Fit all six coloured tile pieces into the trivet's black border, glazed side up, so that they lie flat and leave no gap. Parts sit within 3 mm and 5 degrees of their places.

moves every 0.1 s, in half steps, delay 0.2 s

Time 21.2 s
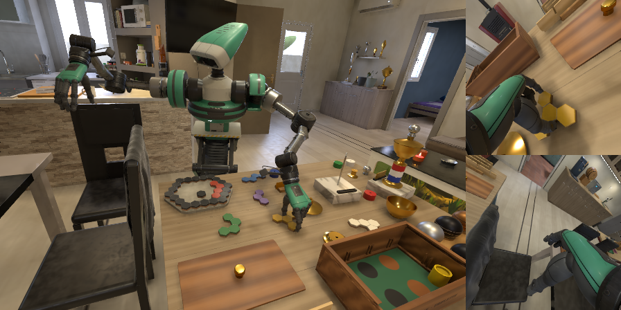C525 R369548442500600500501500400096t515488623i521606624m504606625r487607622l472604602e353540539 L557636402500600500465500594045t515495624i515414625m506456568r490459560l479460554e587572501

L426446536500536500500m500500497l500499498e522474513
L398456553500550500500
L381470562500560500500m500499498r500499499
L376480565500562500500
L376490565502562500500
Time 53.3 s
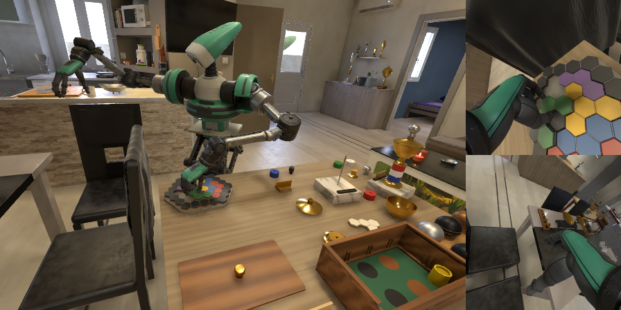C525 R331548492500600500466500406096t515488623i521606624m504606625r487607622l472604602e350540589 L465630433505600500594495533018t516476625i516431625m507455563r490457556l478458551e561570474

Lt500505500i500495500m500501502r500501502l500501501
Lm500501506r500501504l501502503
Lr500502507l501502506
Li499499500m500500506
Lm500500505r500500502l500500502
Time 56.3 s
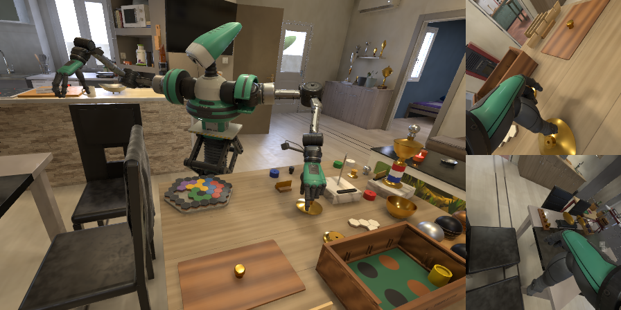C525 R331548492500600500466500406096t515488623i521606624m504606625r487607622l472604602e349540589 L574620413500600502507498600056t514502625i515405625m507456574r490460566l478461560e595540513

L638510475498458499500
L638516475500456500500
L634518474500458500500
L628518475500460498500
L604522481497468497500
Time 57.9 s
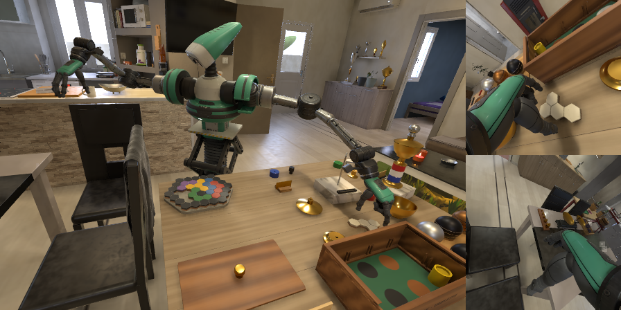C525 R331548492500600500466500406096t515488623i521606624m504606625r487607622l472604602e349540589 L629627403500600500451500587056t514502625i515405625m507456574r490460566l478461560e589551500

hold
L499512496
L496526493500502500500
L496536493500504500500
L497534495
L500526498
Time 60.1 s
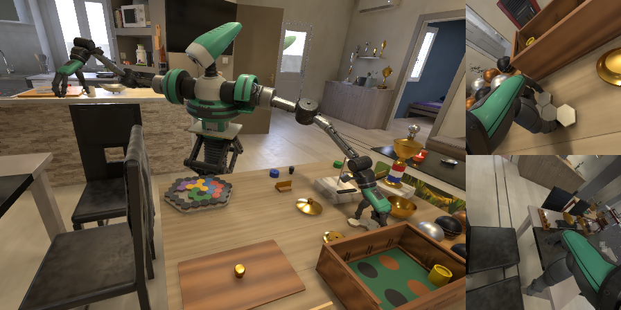C525 R331548492500600500466500406096t515488623i521606624m504606625r487607622l472604602e349540589 L629636402500600500452500588045t515495625i515414626m507456570r490460562l479461556e586557495

Lm500500497r500499497l500500498
hold
Lm500500497r500499498l500499498
hold
hold
L500498502m500499498r500499499l500499499
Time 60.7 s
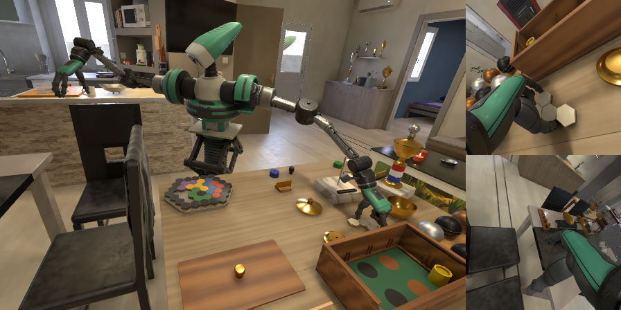C525 R331548492500600500466500406096t515488623i521606624m504606625r487607622l472604602e349540589 L629636402500600500452500588045t515495624i515414626m507456565r490459558l479461553e587557495

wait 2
Lr499499499l500499499
hold
L489486497500506500500
L474464494500518500500
L443454487500536500500
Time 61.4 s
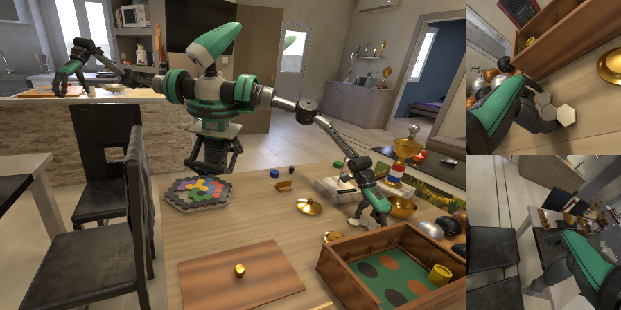C525 R331548492500600500466500406096t515488623i521606624m504606625r487607622l472604602e349540589 L629636402500600500452500588045t515495624i515414626m507455562r490458556l478458551e587557496

L407460479500558500500
L378472474500574500500
L372476471500580500500
L370480472500580500500
L367480479500582502500
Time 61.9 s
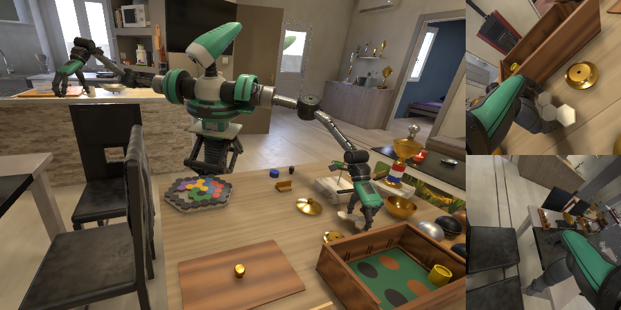C525 R331548493500600500466500406096t515488623i521606624m504606625r487607622l472604602e350540589 L612628398501600500487500599045t515495624i515414626m507455562r490458556l478458551e589552499

L369484493500582502500e483510471
L368490507500582502500
L366494516500582500500
L366500524500582500500
L366500526500580502500
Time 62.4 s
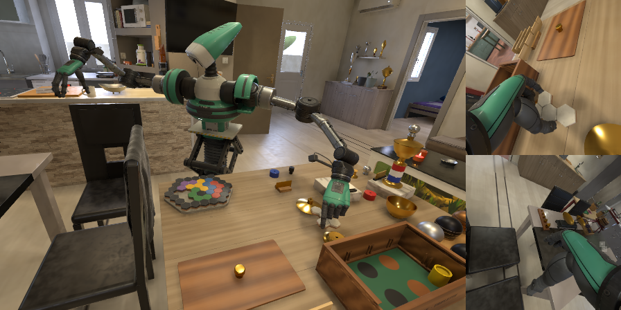C525 R331548492500600500466500406096t515488623i521606624m504606625r487607622l472604602e350540589 L579624394501600500555500584045t515495624i515414626m507455562r490458556l478458551e586555493

L366500526500580502500
L366500526502582500500t502483500r500499500
L367500528502582500500e446520447
L367498528502580500500e439516445
L369498528500580502500e429516443
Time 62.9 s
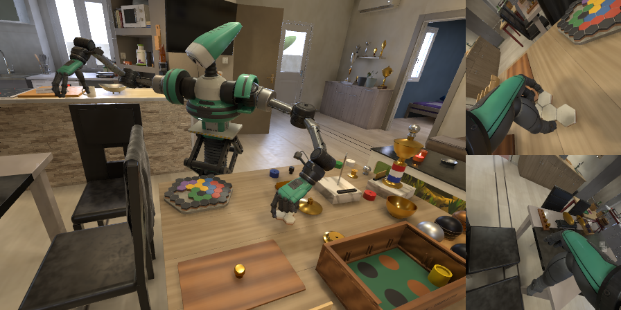C525 R331548492500600500466500406096t515488623i521606624m504606625r487607622l472604602e350540589 L546624401501600499596500528045t515495624i515414626m507455562r490457556l478458551e578560485

L369500528502580500500e416518442
L368498526502580500500e402512441
L369500529500580500500
L370498531500580500500
L374500543500578500500
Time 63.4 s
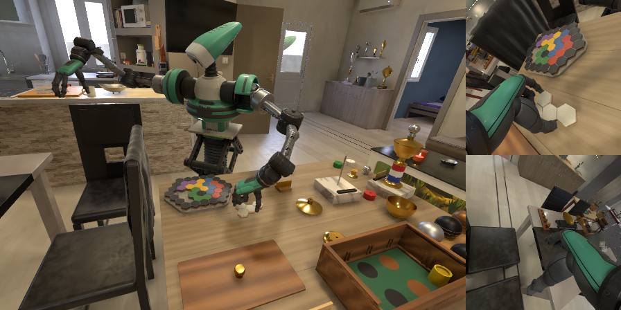C525 R331548492500600500466500406096t515488623i521606624m504606625r487607622l472604602e350540589 L512624407500600500591500459045t516495625i515414626m507455562r490457556l478458550e559564471

L379498554500578500500
L386500565500580500500e407498483
L390500574500580498500e411498489
L395498575500578498500e410496495
L400498573502574500500e410498501
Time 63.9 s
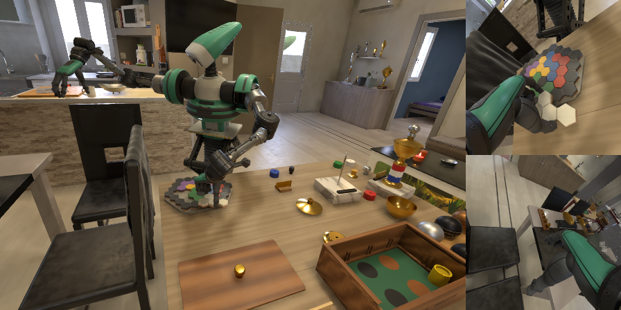C525 R331548492500600500466500406096t515488623i521606624m504606625r487607622l472604602e350540589 L481625419500600500542500409045t516495625i515414626m507455562r490457556l478458550e533565462

L416504561502562500500e419498505
L439516546500544500500
L465516525500526500500t500483499
hold
L499500502
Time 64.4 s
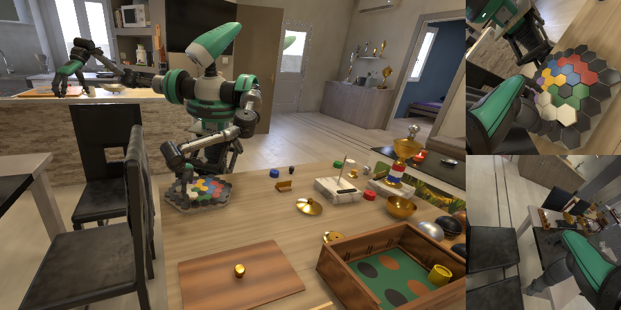C525 R330548492500600500466500406096t515488623i521606624m504606625r487607622l472604602e349540589 L458626435501600500485500401045t516495625i515414626m507455562r490457556l478458550e513565463

hold
hold
L500500500
L498504500
L498508500502502500500
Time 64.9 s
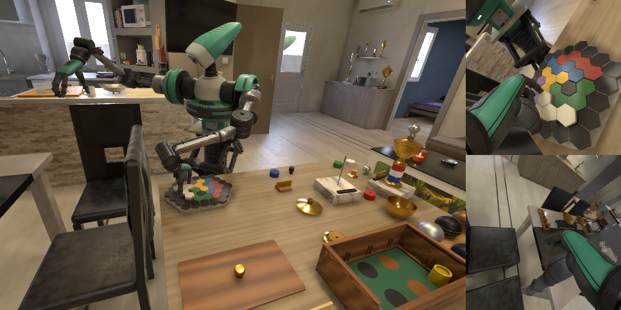C525 R331548492500600500466500406096t515488623i521606624m504606625r487607622l472604602e350540589 L457627436500600500481500402045t515495624i515414626m507455562r490457556l478458550e510566463

L498508500
L500506500
L500506500
L500506502t500487500i501512499
Lt500496500i500504500
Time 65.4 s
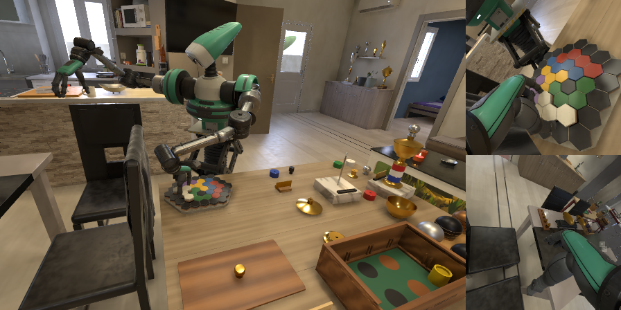C525 R331548492500600500466500406096t515488623i521606624m504606625r487607622l472604602e349540589 L456629436501600501480501402045t515495624i515414626m507455562r490457556l478458550e509566464

Lt500501500i500499500
Lt500501500i500499500
Lt500502500i500498500
Lt500502500i500498500
Li500496500m500501505r500500503l500501501
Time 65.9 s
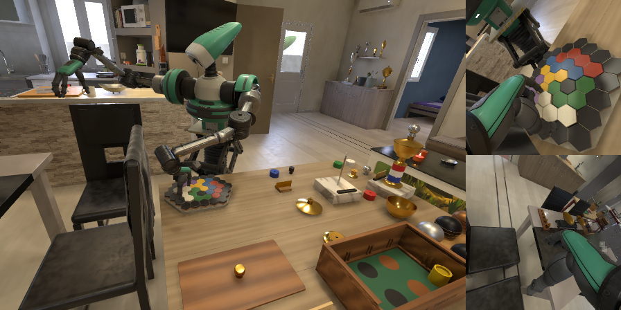C525 R331548492500600500466500406096t515488623i521606624m504606625r487607622l472604602e349540589 L456630437501600501480501402048t515497624i515413625m507455562r490457556l478458550e509567464

Lm500501506r500502506l501502505
Lm500500506r500501504l501501504
Li500499500m500500506r500502505l501501506
Lm500500505r500501504
Lm500501504r500502503l500501504
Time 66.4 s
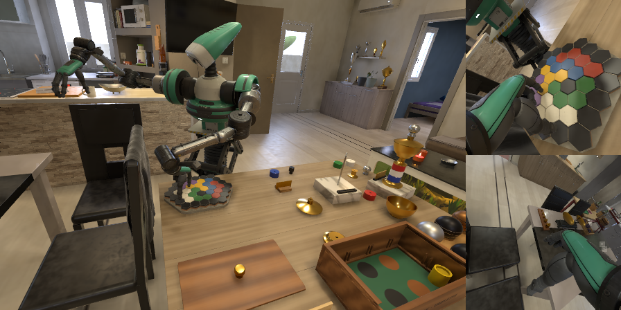C525 R331548492500600500466500406096t515488623i521606624m504606625r487607622l472604602e349540589 L456630437501600501480501402051t515499624i515409625m507456569r490458561l478460555e509567464

Lr500500502l500500502
Lr500500502
L503484503t500506500i500494500
L504458509t500511499i500490499
L510432522t500510499i500490499e546470485
L515418544e566452482
